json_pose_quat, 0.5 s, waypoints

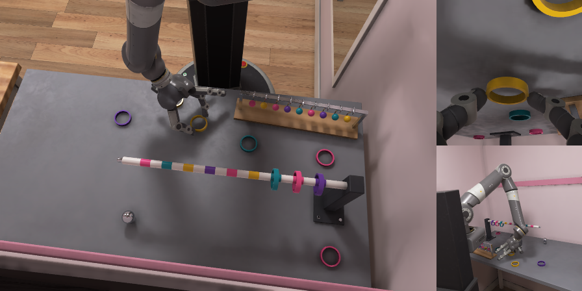R 400 -164 843, 39 43 -81, -70 71 4, 51, tips 0 -41 176, 30 116 164, 0 33 178, -30 116 164. Base. Camera 881 -191 1784, -37 7 -92, 20 98 0
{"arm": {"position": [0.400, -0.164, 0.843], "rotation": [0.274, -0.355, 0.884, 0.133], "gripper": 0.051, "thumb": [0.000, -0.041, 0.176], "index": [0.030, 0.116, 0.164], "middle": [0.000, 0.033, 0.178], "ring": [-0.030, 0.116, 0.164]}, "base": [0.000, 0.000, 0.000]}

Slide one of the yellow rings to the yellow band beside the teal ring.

{"arm": {"position": [0.412, -0.193, 0.863], "rotation": [0.274, -0.187, 0.907, 0.259], "gripper": 0.036, "thumb": [0.000, -0.037, 0.175], "index": [0.030, 0.113, 0.166], "middle": [0.000, 0.028, 0.176], "ring": [-0.030, 0.110, 0.169]}}
